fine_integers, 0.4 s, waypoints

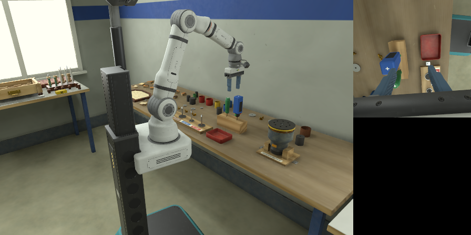R 535 54 1056, 0 -1 -100, -99 -17 0, 62. Base. Camera -399 -1061 1484, 41 82 -39, 89 -46 -4
53472,5393,105646,24021,-20179,65,6189,0,0,0

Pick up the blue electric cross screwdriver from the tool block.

59738,8929,105073,24023,-20310,85,6189,20,0,1
